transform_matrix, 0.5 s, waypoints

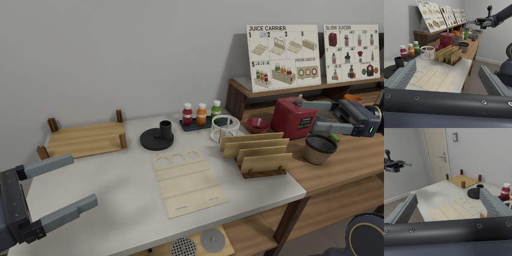R 327 -283 311, 64 76 -7, 76 -65 -4, 110. L 398 263 281, 19 -98 -7, -98 -19 -2, 110. Base. Camera 85 227 569, 70 -44 -56, -50 -87 5
right matrix: 0.078 0.762 0.643 0.327 0.025 -0.646 0.763 -0.283 0.997 -0.044 -0.070 0.311; gripper: 0.110
left matrix: -0.003 -0.981 0.194 0.398 -0.074 -0.193 -0.978 0.263 0.997 -0.017 -0.072 0.281; gripper: 0.110
base: 0.000 0.000 0.000

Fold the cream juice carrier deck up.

right matrix: 0.077 0.761 0.644 0.327 0.027 -0.647 0.762 -0.280 0.997 -0.042 -0.070 0.312
left matrix: -0.003 -0.981 0.193 0.398 -0.072 -0.192 -0.979 0.265 0.997 -0.017 -0.070 0.280
base: 0.004 -0.023 0.040
